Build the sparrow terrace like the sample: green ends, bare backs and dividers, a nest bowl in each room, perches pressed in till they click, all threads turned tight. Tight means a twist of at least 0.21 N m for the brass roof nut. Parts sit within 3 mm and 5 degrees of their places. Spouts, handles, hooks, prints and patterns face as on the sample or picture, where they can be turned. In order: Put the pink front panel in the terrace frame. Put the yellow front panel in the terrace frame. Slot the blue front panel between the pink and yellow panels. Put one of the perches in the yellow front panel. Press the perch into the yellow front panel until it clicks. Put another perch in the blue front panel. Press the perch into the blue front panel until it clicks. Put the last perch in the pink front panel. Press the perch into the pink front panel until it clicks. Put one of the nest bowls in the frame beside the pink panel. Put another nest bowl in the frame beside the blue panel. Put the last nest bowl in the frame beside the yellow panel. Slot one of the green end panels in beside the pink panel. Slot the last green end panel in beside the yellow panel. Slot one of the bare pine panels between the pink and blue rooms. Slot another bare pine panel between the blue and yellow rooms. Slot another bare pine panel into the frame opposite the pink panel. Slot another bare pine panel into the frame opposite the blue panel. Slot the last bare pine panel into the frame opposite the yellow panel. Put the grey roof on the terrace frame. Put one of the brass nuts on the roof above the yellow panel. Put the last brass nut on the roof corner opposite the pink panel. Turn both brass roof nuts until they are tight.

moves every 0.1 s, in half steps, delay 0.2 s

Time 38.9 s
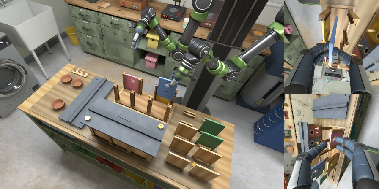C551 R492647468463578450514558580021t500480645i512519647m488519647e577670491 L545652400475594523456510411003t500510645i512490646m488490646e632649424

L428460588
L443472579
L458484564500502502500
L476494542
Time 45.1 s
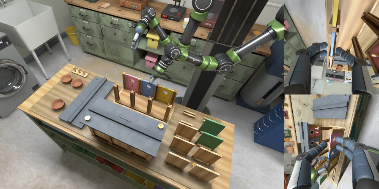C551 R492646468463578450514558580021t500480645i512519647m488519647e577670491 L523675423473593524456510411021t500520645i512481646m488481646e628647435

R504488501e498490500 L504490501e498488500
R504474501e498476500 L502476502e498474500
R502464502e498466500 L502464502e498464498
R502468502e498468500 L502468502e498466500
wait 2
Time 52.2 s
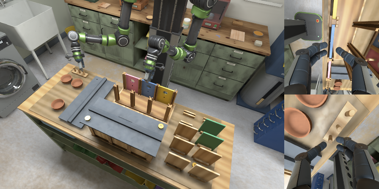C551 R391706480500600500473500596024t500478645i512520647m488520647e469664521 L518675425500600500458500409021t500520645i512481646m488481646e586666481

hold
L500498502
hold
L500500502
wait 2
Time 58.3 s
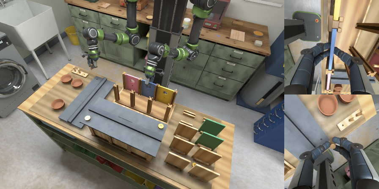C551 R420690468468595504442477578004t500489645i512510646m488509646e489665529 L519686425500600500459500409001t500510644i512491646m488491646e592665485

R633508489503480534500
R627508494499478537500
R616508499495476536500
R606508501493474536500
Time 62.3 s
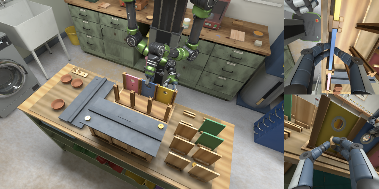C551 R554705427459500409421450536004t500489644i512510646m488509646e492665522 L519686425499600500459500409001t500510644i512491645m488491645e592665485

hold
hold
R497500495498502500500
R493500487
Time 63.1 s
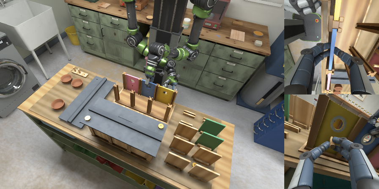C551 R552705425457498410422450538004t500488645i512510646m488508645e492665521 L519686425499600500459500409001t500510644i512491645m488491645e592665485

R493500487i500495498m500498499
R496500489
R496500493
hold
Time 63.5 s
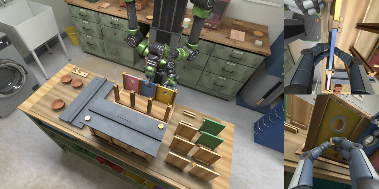C551 R551705422457498410422450538004t500488645i512510646m488508645e493665521 L519686425499600500459500409001t500510644i512491645m488491645e592665485

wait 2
Rt500502499i500498499m500499500
Rt500501500i500499500m500499500
Rt500498500i500502500m500502500
Rt500497500i500503500m500503500
Rt500496500i500504500m500504500
Rt500493500i500509500m500509500
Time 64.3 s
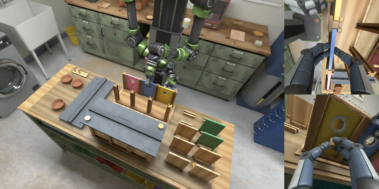C551 R551705422457498410422450538006t500487645i512511646m488509646e493665520 L519686425499600500459500409001t500510644i512491645m488491645e592665485

hold
Rm500507501
hold
hold
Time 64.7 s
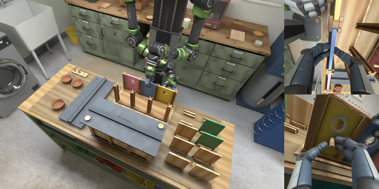C551 R551705421457498410422450538020t500481645i512519646m488517646e493665520 L519686425499600500459500409001t500510644i512491645m488491645e592665485

hold
Rm500501500
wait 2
R508500517t500491500i500508500m500508500
R513498534m500508500
R509494543
R496490542
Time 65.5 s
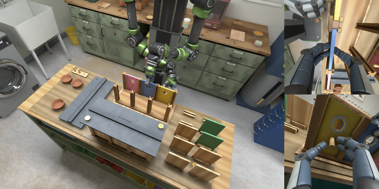C551 R551705423457498410422450538030t500476645i512523646m488523647e493665521 L519686425499600500459500409001t500510644i512491645m488491645e592665485

R482484532502498498500
R472480522
R471484510502498498500
R477490499
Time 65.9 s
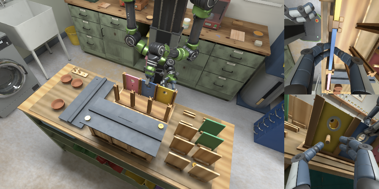C551 R550703430458499409422450537040t500471645i512528646m488528647e489665523 L519686425499600500459500409001t500510644i512491645m488491645e592665485

R487496488
R492498483
R494500481t500500501
R489500476
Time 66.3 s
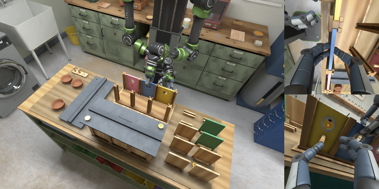C551 R547702429459500409421450536040t500471645i512528646m488528647e484666526 L519686425499600500459500409001t500510644i512491645m488491645e592665485

R488500472500502500500
R486500470t500497502
R486500470 Lm500522489
Rt500494503
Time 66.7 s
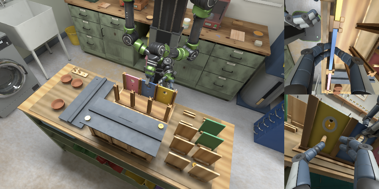C551 R547702428460500408420450534036t500474644i512528646m488528647e484666526 L519686425499600499459499409001t500511644i512492645m488492645e592665485

Rt500493504
Rt500492504
Rt500491504
R485498475t500490504
R489498484t500489505
R493498495t500488505
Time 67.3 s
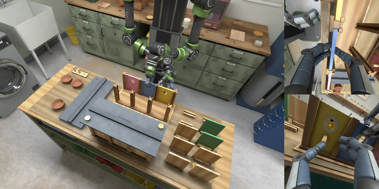C551 R547702428461501408420450533036t500475644i512528646m488528647e484666526 L519686425499600499459499409001t500511644i512493645m488493645e592665485

R499500504t500488504
R506502511
R517506511
R523508512t500500499
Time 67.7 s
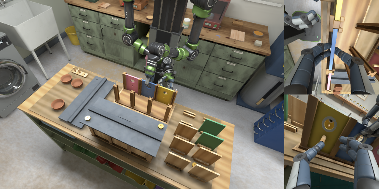C551 R547702429460501408420450534040t500471647i512528646m488528647e484666526 L519686425499600500459499409001t500511644i512492645m488492645e592665485

R518506509t500506498
R509504504t500507497
hold
Rt500503499
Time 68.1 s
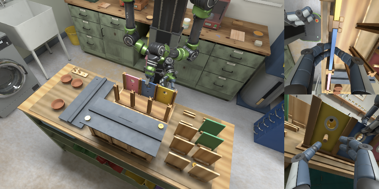C551 R550703431459500409421450536046t500465647i512528646m488528647e486666525 L519686425499600500459500409001t500511644i512492645m488492645e592665485

hold
hold
R493498514502506500500t500505500i500495500m500495500
R481494526504514497500
R453486532507524494500t500505500
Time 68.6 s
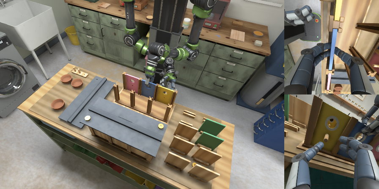C551 R550703431458500409421450536040t500471645i512528646m488528647e487666524 L519686425499600500459500409001t500511644i512492645m488492645e592665485

R426482529511534492500t500505500i500495500m500495500
R406480529513540491500t500503499i500498499m500498499
R398482531514542491500t500513495i500490497m500490497
R393482536516542491500t500504499i500498499m500497499
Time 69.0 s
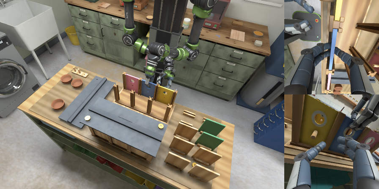C551 R541701437445506417426451546028t500477645i512522646m488522646e484666526 L519686425499600500459500409001t500511644i512492645m488492645e592665485

R390482541519542492500t500511496i500492498m500491498
R385480546521540494500t500498502i500501501m500501501
R383480546523536493500t500495503i500503502m500504502
R381480547525534491500t500492503
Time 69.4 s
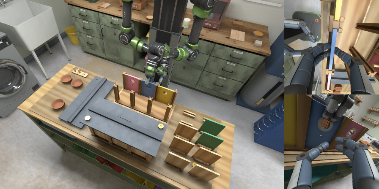C551 R521698443427517434436449558013t500486642i512516644m488515645e477665530 L519686425499600500459500409001t500511644i512492645m488492645e592665485

R381480545527530490500
R380478543526528489500
R379476539528526486500
R381476537527526482500
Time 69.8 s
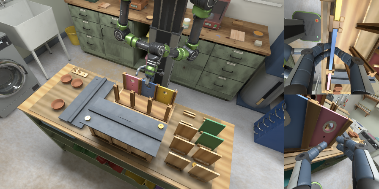C551 R500695452417530453445443561024t500479645i512520647m488520647e468663537 L519686425499600500459500409001t500511644i512492645m488492645e592665485

R382476532527526480500
R390478529525526474500
R395480526523526473500
R404484520518526468500 Li500521490
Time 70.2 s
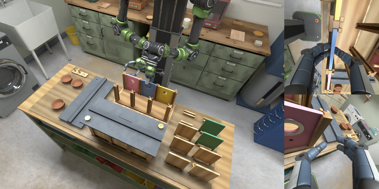C551 R478691458415546473448439559024t500479645i512520647m488520647e464660550 L519686425499600500459500409001t500511644i512492645m488492645e592665485

R409486515514526467500
R414486507509526465500
R413486504505524464500
R408488500501524463500
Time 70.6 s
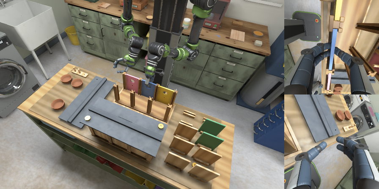C551 R461689462424565492445443561024t500479645i512520647m488520647e475659560 L519686425499600500459500409001t500511644i512492645m488492645e592665485

R402486500496522462500
R392484500490522461500
R384482501486520462500
R375482509483520465500
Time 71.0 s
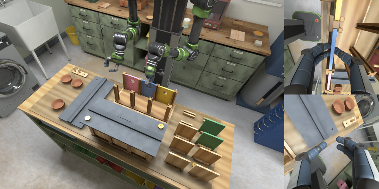C551 R446687463441581502442456569024t500479645i512520647m488520647e491661553 L519686425499600500459500409001t500511644i512492645m488492645e592665485

R369482519481518469500
R367484529482518473500
R369490537483518475500
R375498546483522477500
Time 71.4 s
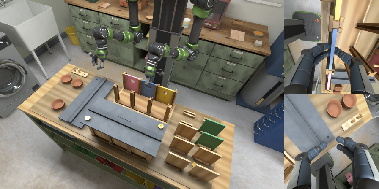C551 R424684464460592499443476579024t500479645i512520647m488520647e493665535 L519686425499600500459500409001t500511644i512492645m488492645e592665485

R378508552485526477500
R385520556489528476500
R395532556491532475500
R413548553495534475500
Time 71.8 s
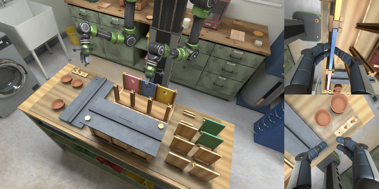C551 R402685471474596493452493587024t500479645i512520647m488520647e481665524 L519686425499600500459500409001t500511644i512492645m488492645e592665485

R430560545499538476500
R448572535503538477500
R462578526506536478500
R477570517507530482500
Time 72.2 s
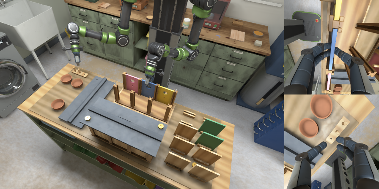C551 R387694480489599495471502596024t500479645i512520647m488520647e468664521 L519686425500600500459500409001t500511644i512492645m488492645e592665485

R486554511505522487500
R495530505503514493500
R498514502
hold
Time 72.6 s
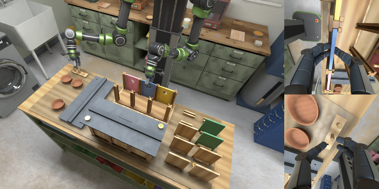C551 R382705483500600499488501599024t500479645i512520647m488520647e464663521 L519686425500600500459500409001t500511644i512492645m488492645e592665485

R502500502
hold
hold
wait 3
R504498499
